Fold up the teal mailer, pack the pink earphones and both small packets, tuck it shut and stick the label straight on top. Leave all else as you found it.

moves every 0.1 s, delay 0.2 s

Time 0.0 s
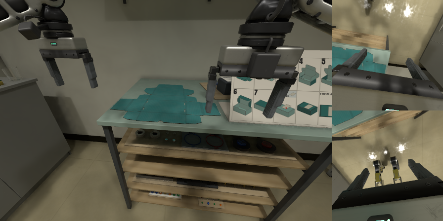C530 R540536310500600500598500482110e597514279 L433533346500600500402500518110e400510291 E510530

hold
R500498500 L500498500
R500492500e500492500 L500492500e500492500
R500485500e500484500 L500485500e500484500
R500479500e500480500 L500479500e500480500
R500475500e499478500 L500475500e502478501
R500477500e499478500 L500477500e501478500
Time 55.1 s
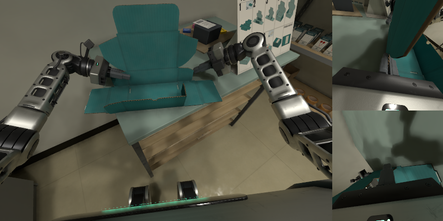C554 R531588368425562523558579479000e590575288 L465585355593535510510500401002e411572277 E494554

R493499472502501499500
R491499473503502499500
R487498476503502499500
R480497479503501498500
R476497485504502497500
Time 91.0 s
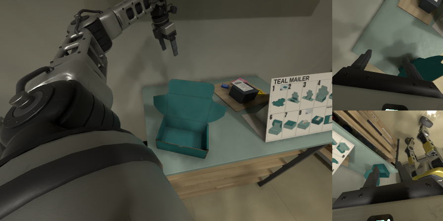C544 R610564245470588537465526410050e607547166 L507556415528594519557500418086e447523346 E555543

B500500437
R500500501 B500500442
L499500500 B500500449
B500500457
B500500464
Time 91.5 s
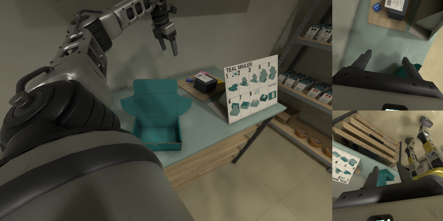C544 R610564245470588537465526410050e606547165 L507556415528594519557500418086e449523347 E555543

R499500501500499500500 L499500500 B500500472
B500500481
L499500501 B500500490
L498500501 B501500496
B507500500
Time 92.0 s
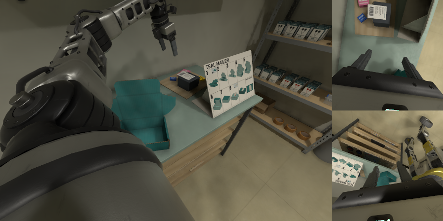C544 R609564245469588537465526410050e605547164 L506556415528594519557500418086e450523347 E555543

B515500501
B523500500
B530500500
R501500501 B538500500
B544500500
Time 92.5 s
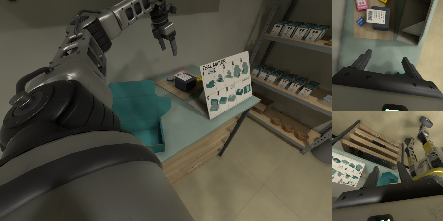C543 R609564245469588537465526410050e604547162 L506556415528594519557500418086e449523347 E555543

B550500500
B555500500
B560500500
B564500501
B566500501
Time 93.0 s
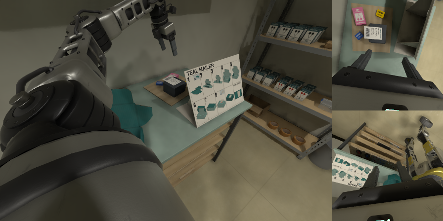C543 R610564246469588537465526410050e603547162 L506556415528594519557500418086e448523346 E555543

B568500500
B569500500
B569500500
L500500500 B568500501
B566500501
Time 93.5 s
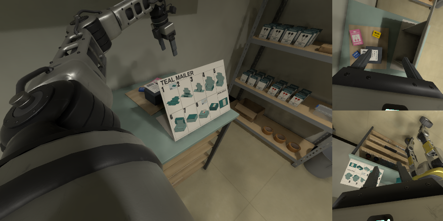C544 R610564246469588537465526410050e602547161 L506556415528594519557500418086e447523345 E555543

B563500500
B560500500
B556500500
B550500500
B544500500
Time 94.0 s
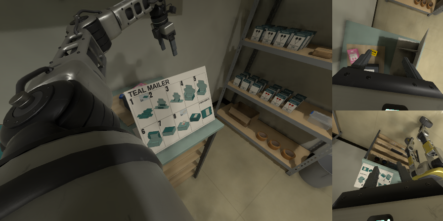C544 R609564246469588537465526410050e602547161 L506556415528594519557500418086e448523346 E555543

B537500501
B530500501
B523500500
B515500500
B507500500
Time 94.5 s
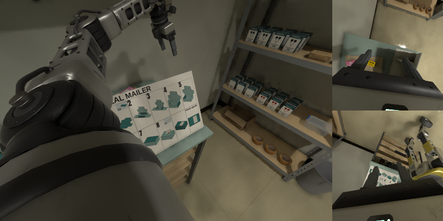C544 R609564246469588537465526410050e604547162 L506556415528594519557500418086e449523347 E555543

hold
hold
hold
hold
hold
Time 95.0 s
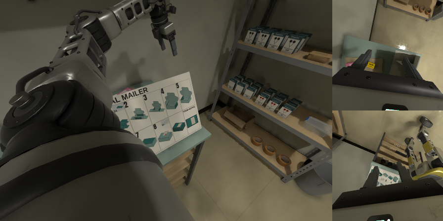C543 R610564246469588537465526410050e605547163 L506556415528594519557500418086e451523348 E555543

B506500505
B520500516
B535501528
L502503503 B543501534
R501501503 B542501532
